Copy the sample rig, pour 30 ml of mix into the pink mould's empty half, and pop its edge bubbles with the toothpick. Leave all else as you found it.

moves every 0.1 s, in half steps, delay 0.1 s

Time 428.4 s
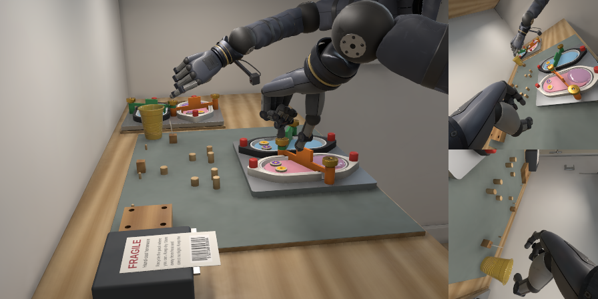C519 R468557525425563520471496404039t514510616i515584616m506544574r490540566l478539559e562514597 L525554414488598518554522419017t515476624i515431625m506457574r490460566l479461560e612532355

R559468547472530443500 L511504390516500510500
R557470548472530443500 L509504397515500508500
R556470549470530444500 L508504408512500508500e526492493
R553472549471528445500 L505502438508500506500e515492495
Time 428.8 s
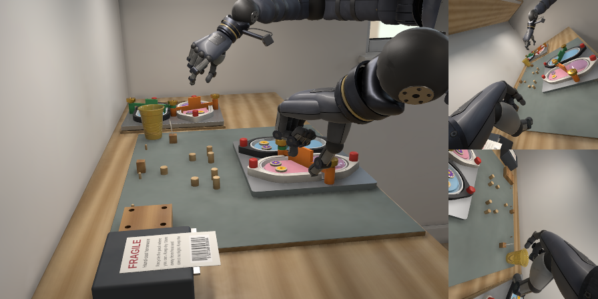C519 R482551535461591516448493415040t515509615i515584616m506544574r490540566l478539559e569506604 L526554391480593530552536422017t515476624i515431625m506457574r490460566l479461560e623529351

R548476543475526450500 L504500468504500505500
R535482531483518465500 L501500489501500502500
R519490518490510479500
R507496508495504491500
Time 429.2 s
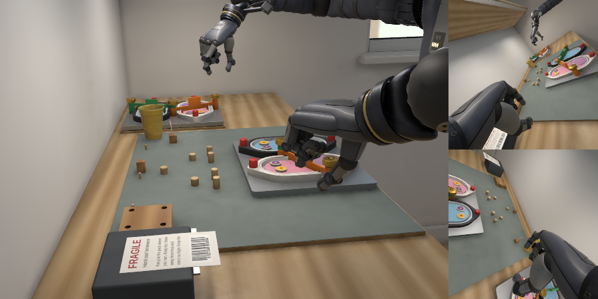C519 R494546543496600502432499426040t515509615i515584616m506544574r490540566l478539559e574504608 L527554382477591534551541424017t515476624i515431625m506457574r490460566l479461560e626528350

hold
L500500500
hold
hold
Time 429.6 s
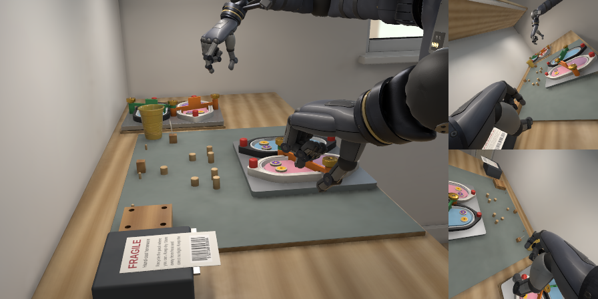C519 R495546544500600500431499428040t515509615i515584616m506544574r490540566l478539559e575504608 L527554382477591534551541424017t515476624i515431625m506457574r490460566l479461560e625528350

hold
Rt500499501i500501501m500500501
Rt501495504i501506505m499501511
Rt501488508i504514508m498512533
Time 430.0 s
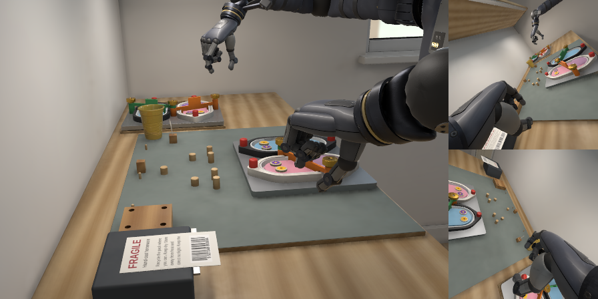C519 R495546544500600500431500427040t515509615i515585617m506544574r490540566l478539559e575504608 L527554382477591534551541424017t515476624i515431625m506457574r490460566l479461560e625528350

Rt500483507i505515507m499541546
Rt499485503i506510503m501554536
Rt500491500i505504501m502543517
Rt500496499i503504499m502526502
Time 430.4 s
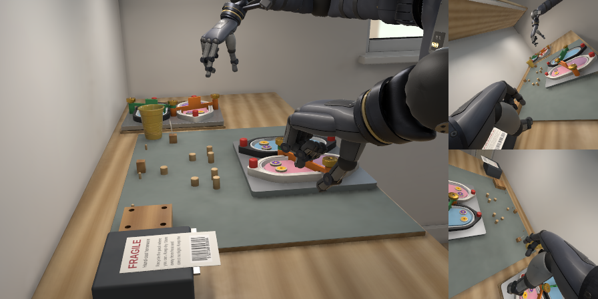C519 R495546544500600500431500427084t515492624i520602625m505580623r490540566l478539559e575504608 L527554382477591534551541424017t515476624i515431625m506457574r490460566l479461560e625528350

Rm500512499
Rm500506499
R494502500496506498500t500508501i501492501m500495500
R480506501485516497500m500494500
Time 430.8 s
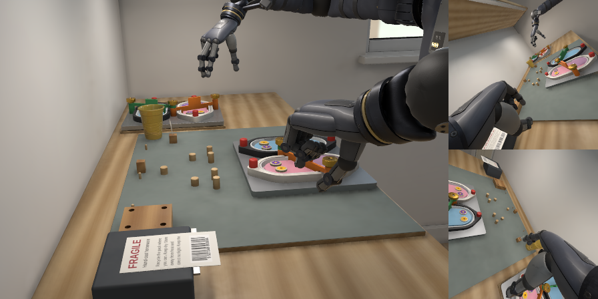C519 R495546544500600500431500427096t515488623i523606624m506606625r490540566l478539559e575504608 L527554382477591534551541424017t515476624i515431625m506457574r490460566l479461560e625528350

R463510500472526495500i500494501m500495500e499506498
R448514500461540494500t499504501
R438518498452548494500t500501500m500498500
R438520498449550493500m500498500
